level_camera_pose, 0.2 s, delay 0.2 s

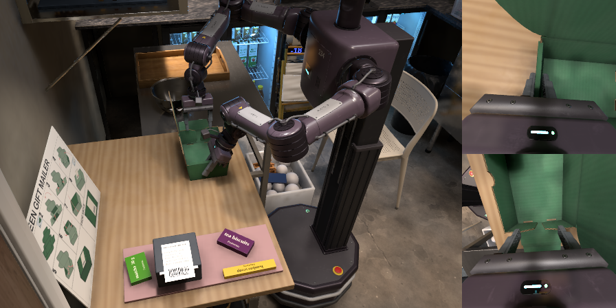R -102 869 1177, 2 99 -11, -97 0 -24, 78. L -67 921 980, -50 85 -13, -24 1 97, 15. Base. Camera 955, 2 65 76, 100 -3 0
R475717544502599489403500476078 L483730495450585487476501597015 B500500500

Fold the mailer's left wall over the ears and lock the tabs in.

R475718544503599489403500476078 L483730495450585487476501597000
